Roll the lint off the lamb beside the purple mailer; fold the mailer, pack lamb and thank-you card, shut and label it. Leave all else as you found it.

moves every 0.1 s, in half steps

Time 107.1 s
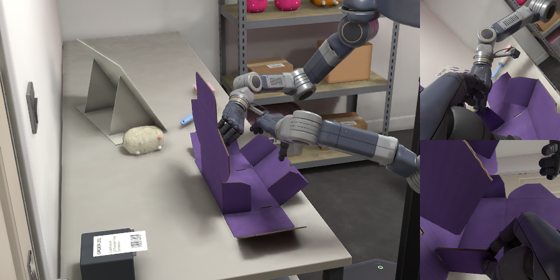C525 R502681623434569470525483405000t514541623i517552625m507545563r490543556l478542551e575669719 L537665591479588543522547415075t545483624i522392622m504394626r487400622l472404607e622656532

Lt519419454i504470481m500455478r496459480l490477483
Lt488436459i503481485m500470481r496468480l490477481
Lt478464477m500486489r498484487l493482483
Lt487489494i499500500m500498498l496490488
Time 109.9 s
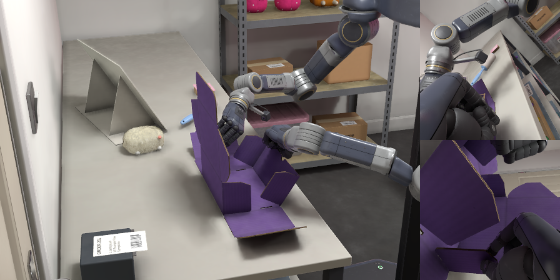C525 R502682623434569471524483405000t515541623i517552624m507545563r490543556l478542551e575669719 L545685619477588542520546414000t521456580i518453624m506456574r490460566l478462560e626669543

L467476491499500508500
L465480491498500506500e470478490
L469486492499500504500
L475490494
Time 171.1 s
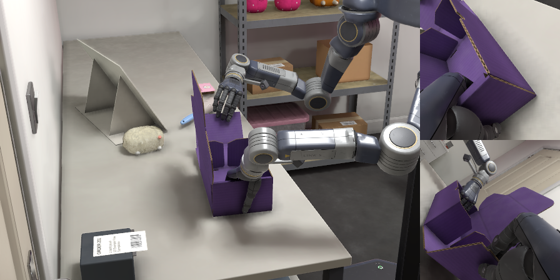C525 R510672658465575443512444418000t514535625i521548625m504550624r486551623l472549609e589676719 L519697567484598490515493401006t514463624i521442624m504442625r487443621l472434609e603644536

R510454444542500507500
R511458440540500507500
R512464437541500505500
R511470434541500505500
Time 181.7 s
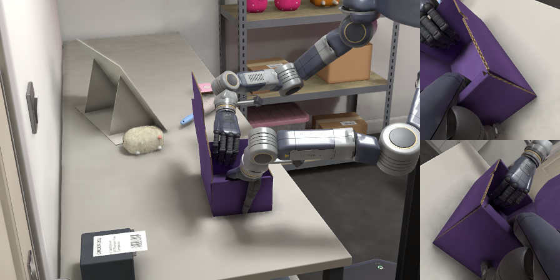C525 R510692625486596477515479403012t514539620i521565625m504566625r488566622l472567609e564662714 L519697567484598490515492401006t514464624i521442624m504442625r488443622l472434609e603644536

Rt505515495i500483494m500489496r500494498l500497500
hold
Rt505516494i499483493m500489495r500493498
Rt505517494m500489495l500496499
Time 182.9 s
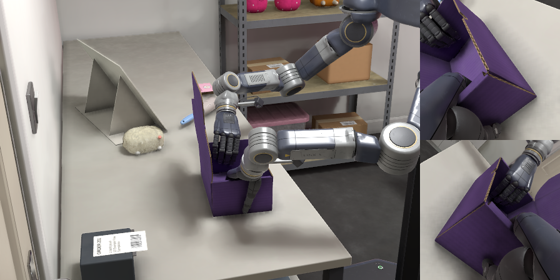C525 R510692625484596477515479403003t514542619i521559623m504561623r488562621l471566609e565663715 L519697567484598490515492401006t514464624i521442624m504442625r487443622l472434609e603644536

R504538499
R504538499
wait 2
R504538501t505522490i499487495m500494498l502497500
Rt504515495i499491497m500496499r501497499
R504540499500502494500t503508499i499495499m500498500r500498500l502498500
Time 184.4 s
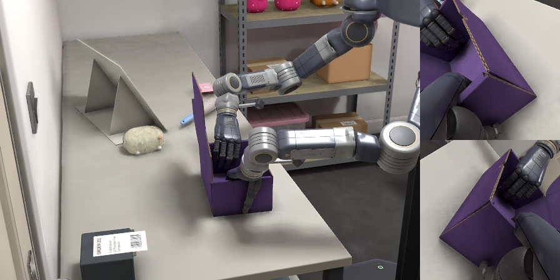C525 R510695625484598486514489402008t515538622i521561625m504561624r487562621l473565609e561660713 L519697567484598490515492401006t514464624i521442624m504442625r487443622l472434609e603644536

R504530493t501501500m500499501l500499500
R503520497510502501500t501502500i500499500m500498500
R502510501 Lt502495499
R501504503l500499500 Lr501501500
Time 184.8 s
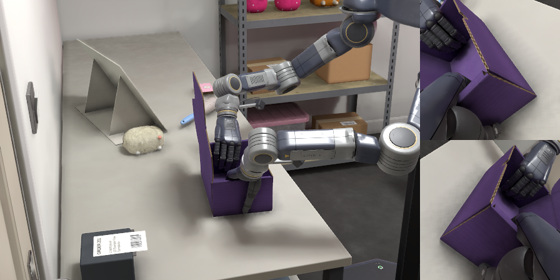C525 R510696624484598491514493401009t515536623i521560625m504560625r487562621l473564609e560660712 L519697567484598490515492401006t514463624i521442624m504442625r487443621l472434609e603644536

R502504501i500499500m500499500r500501500
Rt501504499 Li500502499
Rl500499500
Ri500499499
R502500501500500500500t501504499 L502500501500500500500
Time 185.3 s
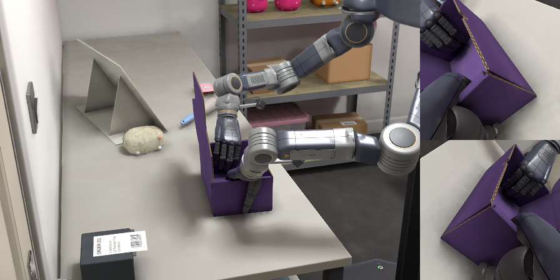C525 R510696624484598491514494401007t515537623i521559625m504559625r487563621l472563609e560659712 L519697567484598490515492401006t514464624i521442624m504442625r488443622l472434609e603644536

Rm500499499l500499500
Ri500499500
R502500501 L502500501
Rm500499500l500499500
Li500501500
R503502499 Lt501496499
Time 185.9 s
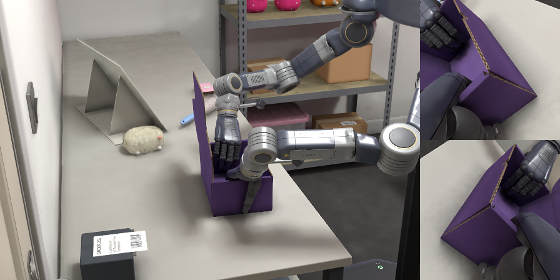C525 R510696624484598492514494401007t515537623i521559625m504559625r487563621l472562609e560659712 L519697567484598490515492401007t514464624i521442624m504442625r488443622l472434609e603644535

R506504500497498501500l500499500
R506506500
hold
Rl500499500
hold
Li500501500r499500500
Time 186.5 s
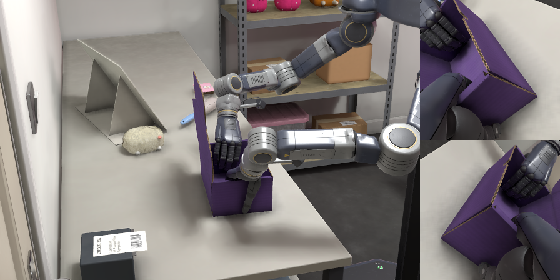C525 R511696624484598491514493401007t515537623i521559624m504559625r487563621l472560609e561660712 L519697567484598490515492401007t514464624i521442625m504442625r488443622l472434609e603644536

R504504499500500500500t501502500 L503496497508500501500t501498500m500501500r499500500
R505504497504500501500t500499500l500501500 L502488492518500504500t500501500i500499500m500499500r501500500
R504498499t500498500i500502500m500502500r500502500l500502500 L502482492522500505500t500502500i500498500m500498500r501499500l500498500
R503488503494500500500t500497500i500503500m500503500r500504500l500504500 L502478492518500504500t500503500i500497500m500497500r501497500l500497500
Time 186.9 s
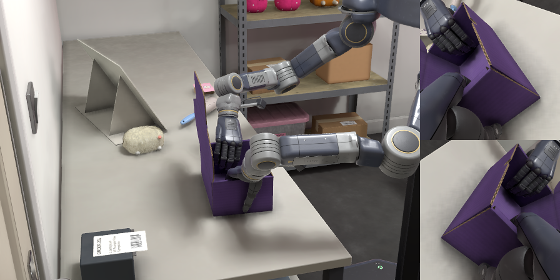C525 R511696624484598493514495401009t514536624i521559625m504559625r487563621l472561609e560659712 L519695567482598500515503401009t515465624i521441625m504441626r488441622l472434609e605645535

R501480504489500501500t500496500i500505500m500505500r500505500l500505500 L503476497512500502500t500504500i500496500m500496500r500496500l500495500
R501474503492500499500t500490500i500509500m500509500r500509500l500512500 L503472499508500501500t500509500i500491500m500491500r500494499l500491500
R503452503494500500500t500487501i500512501m500512501r500510500l500513500 L502452501506500500500t500513500i500486501m500487500r500489499l501490500
R501422503494500500500t501488501r500506501 L503424499504500501500t500512500i500489501r500489500l500492500e494470487
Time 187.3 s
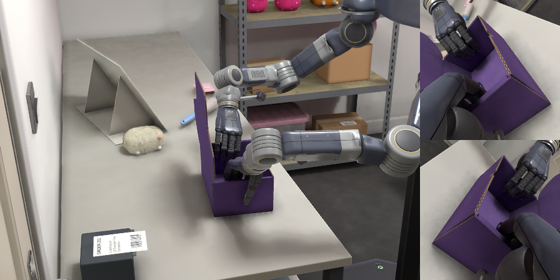C525 R511689624484598487514489402027t514527624i521568625m504569625r487572621l472572609e561659714 L519688566482598507515510402026t514473625i521432625m504432626r488434621l472425609e605644534

R504410508494502500500m500506500r500503501 L506410496506498502500r499491500l500498500e500464481
R507412511494504500500i500502500 L511412493508496502500l500501500e506470481
R511428523491510503500 L518428485509490505500
R518450535488518504500e528510537 L525450475510482509500t501500500r500499500
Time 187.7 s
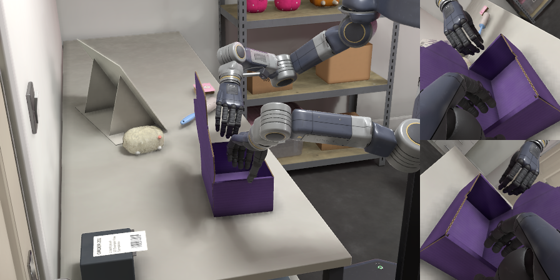C525 R512671627482597482510483402039t515520625i521574625m504574625r487575622l472576609e559655717 L521669564479597512519516403040t514481624i521426626m504426626r487426621l472423609e608639529

R522466543485526506500e547526543 L534466467513474513500
R525474546483528507500e561538539 L538472462515472513500
R526478549482528509500 L538476460515472513500
R526480550482528509500 L538478460513472511500
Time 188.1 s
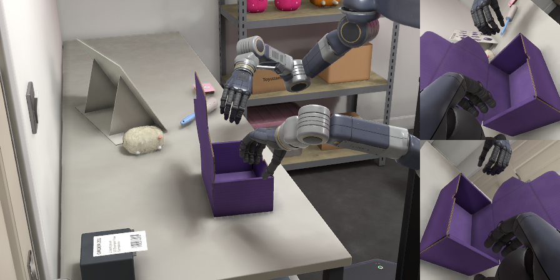C525 R517663638471592474489469405040t515520625i521574625m504575625r487575622l472576609e573663726 L529662555465592516538529412040t515481624i521426626m504426626r488425621l473423609e624646525

R526478550483528507500 L538478460515472511500
R526478550483530507500 L538478462515470513500e570534504
R518484535488522504500 L528484471510478509500
R508492515 L514494488
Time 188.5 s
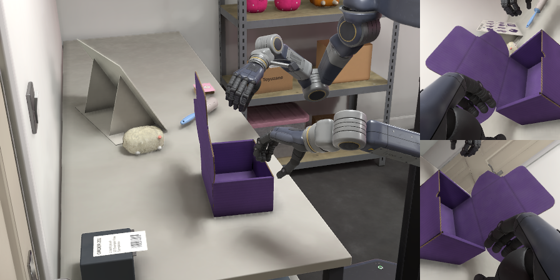C525 R521659647462587470474459413040t515520625i521574625m504575625r487575622l472576609e589672727 L535658548455588516550540423039t515481624i521426626m504426626r488425621l473423609e638653525

hold
R498502499500500500500 L497502503500500500500
R502500501
hold
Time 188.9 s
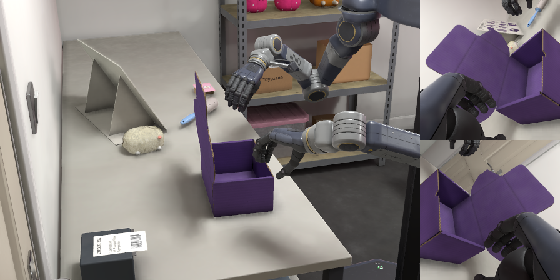C525 R521659647462587470474459413040t515520625i521574625m504575625r487575622l472576609e590672727 L535658548455588516550540424039t515481624i521426626m504426626r488425621l473423609e638654526

hold
L504498501
R502500501 L504498499
hold
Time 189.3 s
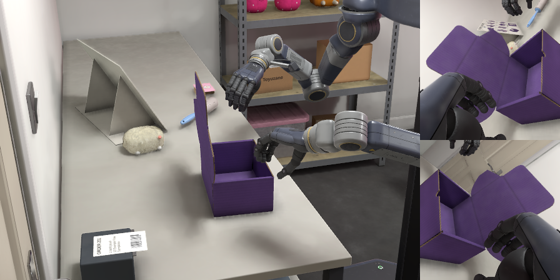C525 R521659647462587470474459413040t515520625i521574625m504575625r487575622l472576609e590672727 L535658548455588516550540423039t515481624i521426626m504426626r488425621l473423609e638654525

R504500501 L504498501
hold
hold
R503500503502512492500t500495500i500505500m500504500r500504500l501505500 L527500494492500498500t500504500i500495500m500496500r500496500l500496500
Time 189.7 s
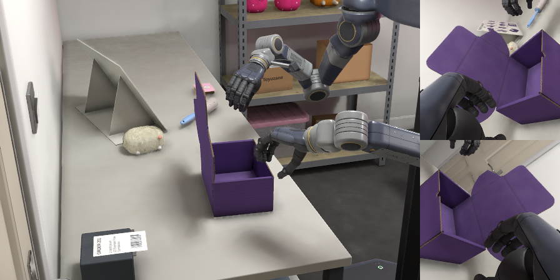C525 R521660647462588471472459413040t515520625i521574625m504575625r487575622l472576609e590672727 L536658548455588516550539423040t515481624i521426626m504426626r488425621l473423609e639654526

R505500504505524485500t500487500i500513500m500513500r500513500l501513500 L553500486487498496500t500513500i500487500m500487500r500487500l500488500
R507498504506526483500t500479500i500521500m500520500r500521500l501516498 L563498481485498495500t500521500i500479500m500479500r500482501l500481498
R507498504506526483500t500482500i500518500m500518500r500518499l500513497 L564500483485498495500t500526499i500479500m500475500r500477500l500479494
R505500504506528481500r500511499l500509497 L563500483485498495500t500521498i500480498m500479499r500479500l500484493e547494497
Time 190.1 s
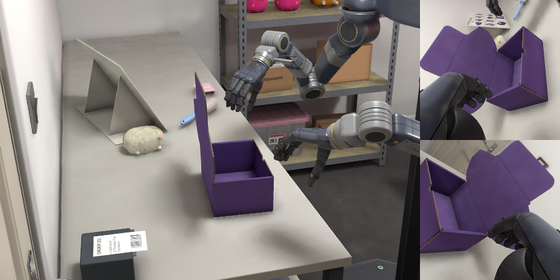C525 R522660648468593480453467418077t515501625i521593626m504593625r487594622l473591609e585671727 L548658544458590506553530420079t515500625i521406626m504406626r488407622l472404607e648654525

R505500504504528480500 L561500482485498495500e547492499
R505500504504528482500 L560500484485498495500e546494502
R504500506506528483500 L562500485485498495500
R504500506506528483500 L563500483485498495500
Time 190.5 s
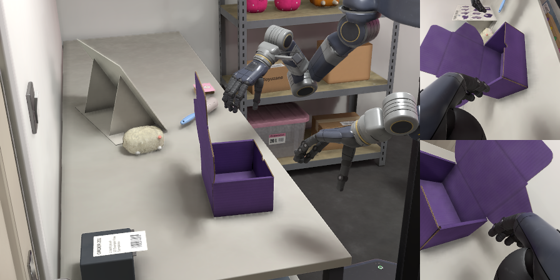C525 R524660649480598491430480431085t515497625i521597626m504597625r487597621l472598606e578667725 L563659538461592493555517418096t515512623i521394624m504394625r488393622l473397603e659653526

R505500504504528480500 L561500482485498495500
R505500504504526480500e458474493 L560500484485498495500l499498499
R503500505506526483500 L560500484485498493500
R504500506506528483500 L563500483485500493500e545492511
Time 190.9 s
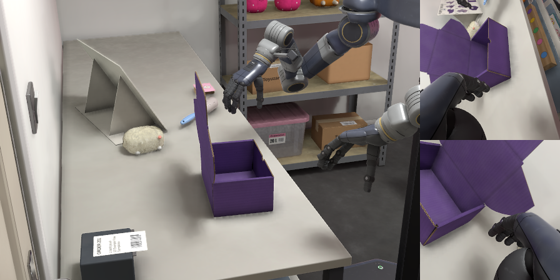C525 R525661650493600497415493447085t515497625i521597626m504597625r487597621l472598606e570662723 L577659534465592481557505418096t515512623i521394624m504394625r488393622l472396602e669653529

R504500506506526483500 L558500483485500495500e546492513
R503500503504516489500 L536500493490498497500e524496510
L511500499
hold
